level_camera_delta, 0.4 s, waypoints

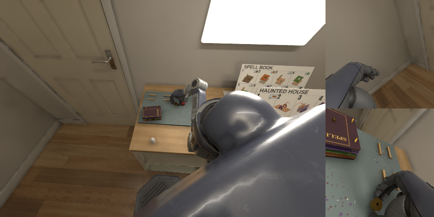R 97 600 521, 0 100 0, -83 0 55, 29, tips 15 24 124, 24 68 125, 6 68 125, -10 40 66, -21 39 60. L -479 329 -125, -14 93 34, 91 25 -32, 96, tips 15 12 123, 21 -106 124, 4 -106 125, -13 -107 122, -28 -104 102. Base. Head -41 52. Camera 628, 0 79 62, 100 0 0

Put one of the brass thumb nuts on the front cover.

R500500500500501500488t500504500i500492500m500491500r500500500l500500500 L500500500500500500500 B500500500 E504500
